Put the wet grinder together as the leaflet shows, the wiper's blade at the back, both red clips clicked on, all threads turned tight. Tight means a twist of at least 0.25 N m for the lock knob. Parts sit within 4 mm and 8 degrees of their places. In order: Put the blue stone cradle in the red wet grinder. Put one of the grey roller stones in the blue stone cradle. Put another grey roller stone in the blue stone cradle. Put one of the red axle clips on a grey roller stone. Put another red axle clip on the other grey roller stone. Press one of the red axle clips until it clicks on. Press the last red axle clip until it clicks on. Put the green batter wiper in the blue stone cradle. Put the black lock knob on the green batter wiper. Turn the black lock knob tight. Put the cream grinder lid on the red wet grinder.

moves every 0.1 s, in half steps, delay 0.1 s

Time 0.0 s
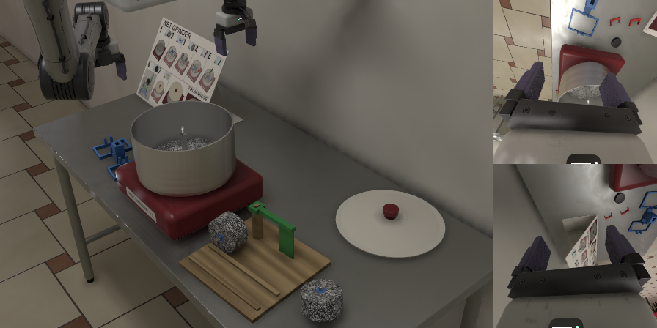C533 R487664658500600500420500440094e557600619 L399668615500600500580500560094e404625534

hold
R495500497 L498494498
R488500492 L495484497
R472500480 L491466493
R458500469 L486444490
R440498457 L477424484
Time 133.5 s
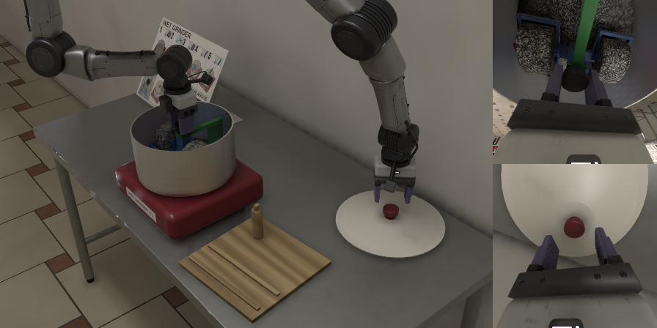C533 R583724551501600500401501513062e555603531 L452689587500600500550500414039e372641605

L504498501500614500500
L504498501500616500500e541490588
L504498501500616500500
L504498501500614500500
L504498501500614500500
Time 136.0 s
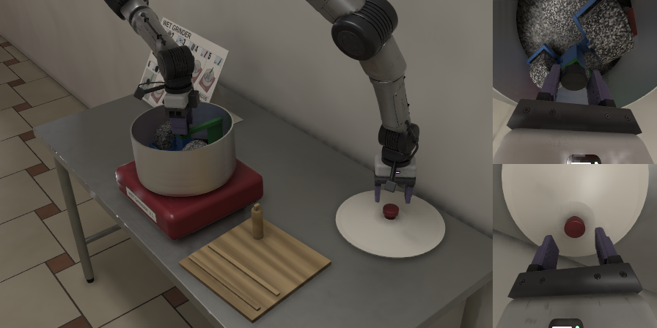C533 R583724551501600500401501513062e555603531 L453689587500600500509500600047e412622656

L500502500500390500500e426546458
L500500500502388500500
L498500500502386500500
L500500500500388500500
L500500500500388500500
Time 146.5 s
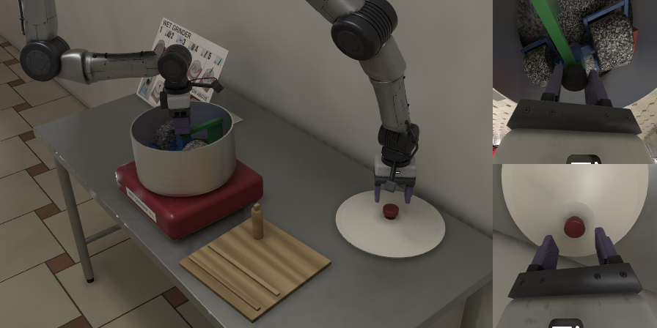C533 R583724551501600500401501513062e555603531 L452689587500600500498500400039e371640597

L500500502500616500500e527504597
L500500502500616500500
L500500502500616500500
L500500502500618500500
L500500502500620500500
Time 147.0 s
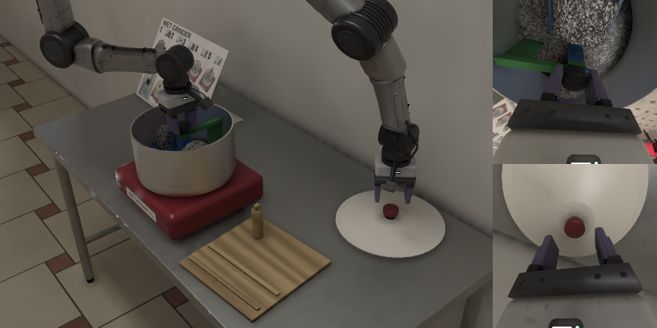C533 R583724550501600500401501513062e555603531 L452689587500600500414500448039e377640620

L502500502500622500504
L502500502500622500500
L502498502500620500500
L502498502500620500500
L503498504500620500500
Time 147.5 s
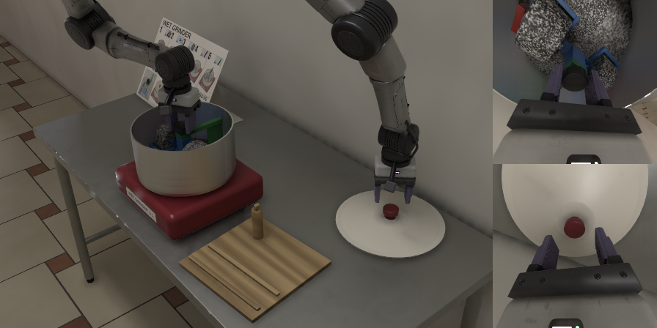C533 R583724550501600500401501513062e555603531 L452689587500600500412500547040e390635639

L502500502500622500500
L504500501500622500500
L502498500500620500500
L500498500498618500500
L498498500500598502500
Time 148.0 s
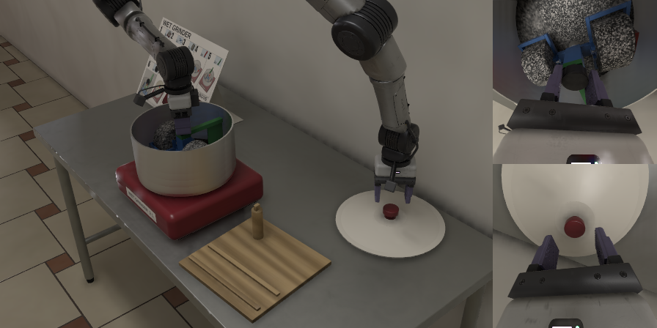C533 R583724551501600500401501513062e555603531 L453689587501600500496500600040e407625653

L500498502500576502500
L500498502500544500500
L500498502500520500500
hold
hold
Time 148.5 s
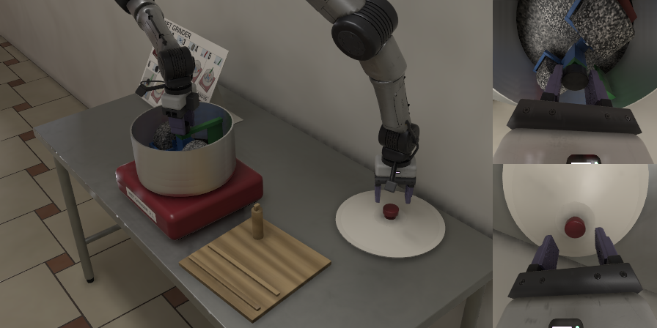C533 R583724550501600500401501513062e555603531 L452689587500600500539500592039e418618657

L498498502500502500510
L498498502500502500509
hold
hold
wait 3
L502500500
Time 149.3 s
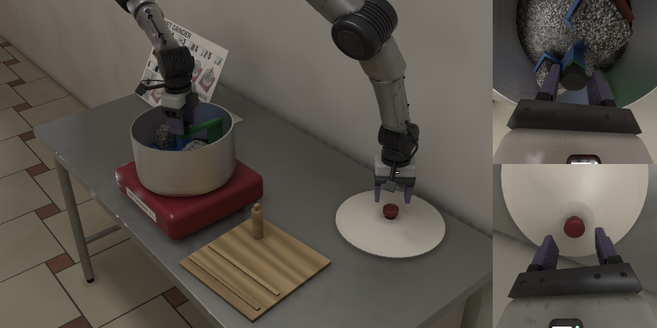C533 R583724551501600500401501513062e555603531 L452689588500600500540500592048e418618657

hold
hold
hold
hold
L500500500500466500500
L500500500500430500500
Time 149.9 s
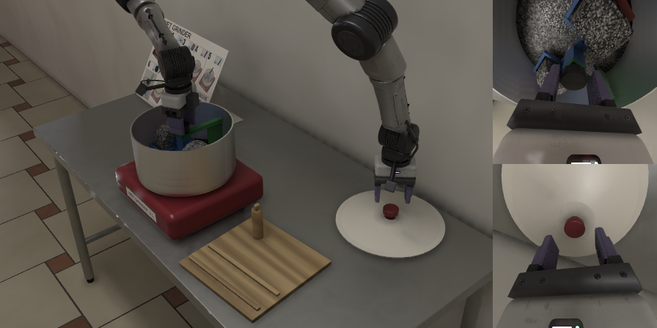C533 R583724551501600500401501513062e555603531 L452689588500600500540500592048e418618657

L498500498500404500500e433546473
L498500498500392500500
L498502500500386500500
L500502500502390500494
L500500500502408500500
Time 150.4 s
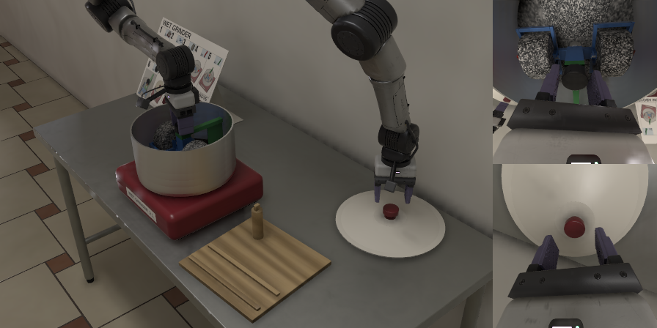C533 R583724551501600500401501513062e555603531 L452689587500600499460501592048e402628650

L500500500500430500500
L500500502500462500500
L500502502500486500494
hold
L500500500500500500494
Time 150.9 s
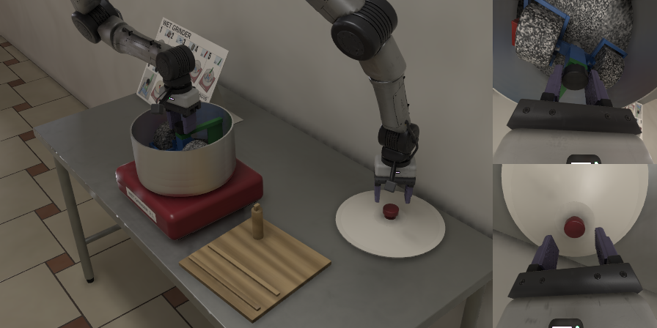C533 R583724551501600500401501513062e555603531 L452689588500600500419500559039e394633644

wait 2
L500500500500530500500
L500500498500564500500
L502500500500590500500
L502500500500602500500
L502500500500608500500
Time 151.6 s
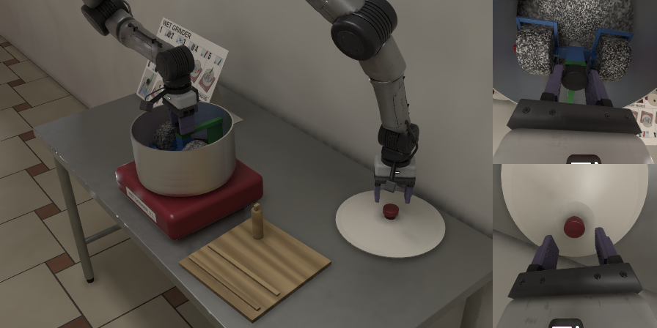C533 R583724551501600500401501513062e555603531 L452689587500600500452500588040e400630648

L500500500498610500500
L500500500500608500500e566456529
L500498502500604500500
L498498502500590502500
L498498502500570502500
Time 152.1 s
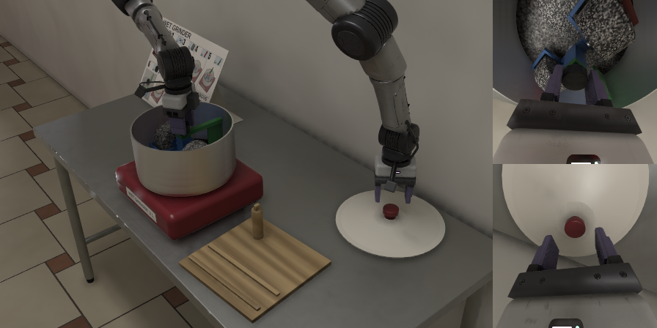C533 R583724550501600500401501513062e555603531 L452689587501600500541500591039e416619657

L500498502500540500500
hold
hold
hold
L501500504500504500510
L501500504500502500509
